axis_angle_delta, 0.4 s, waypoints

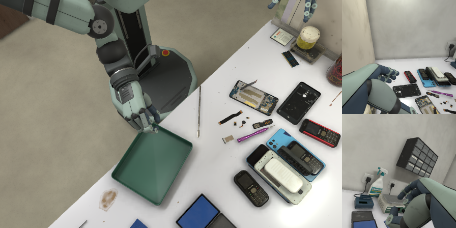R 524 -328 253, 70 5 -71, 58 -62 52, 10, tips 14 23 90, 14 55 92, 5 37 62, -9 34 56. L 532 155 240, 19 -73 -66, -97 -26 1, 81, tips 13 10 103, 18 -89 104, 3 -89 105, -11 -90 102. Camera 725 -434 803, -34 25 -91, 70 71 -7

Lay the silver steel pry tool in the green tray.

right position: 0.6 5.3 -3.8; rotation: -0.38 -0.16 0.91 25.7; gripper: 1.0; index: 0.0 0.0 -0.1; middle: 0.0 0.0 0.0; ring: 0.0 0.0 0.0
left position: 0.0 -0.1 0.0
